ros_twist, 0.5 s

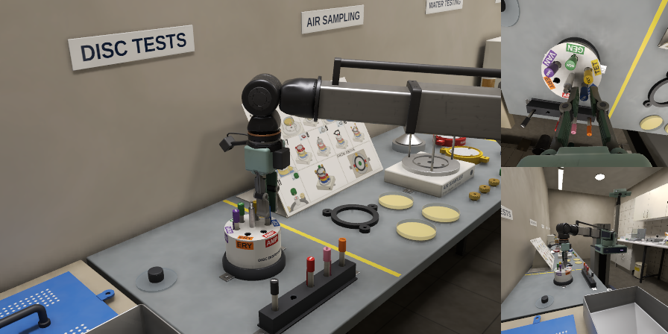R 485 -587 125, 1 1 -100, -97 -23 -1, 19. Base. Camera 1109 55 554, -63 -69 -36, -73 68 -4

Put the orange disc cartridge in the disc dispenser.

twist: {linear: {x: -0.033, y: 0.114, z: 0.081}, angular: {x: -0.01, y: 0.01, z: -0.37}}
gripper: {position: 0.023}
cmd_vel: {linear: {x: 0.000, y: 0.000}, angular: {z: 0.000}}
